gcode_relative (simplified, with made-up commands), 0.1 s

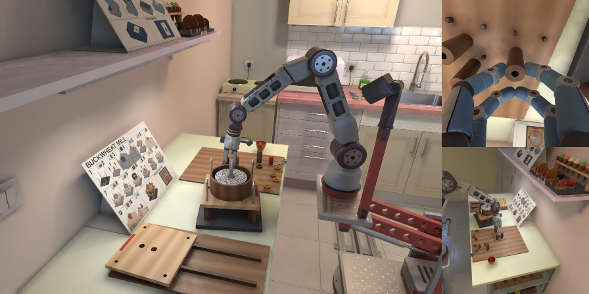R 819 121 81, 14 3 -99, -21 98 0, 19, tips 18 -17 147, 18 18 147, -18 6 143, -18 -8 143. Base. Camera 554 1312 746, 22 -88 -43, -97 -25 1

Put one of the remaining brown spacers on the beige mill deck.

G91 G1 X1.3 Y1.8 Z15.0 A0.0 B0.0 C0.0 S4.9
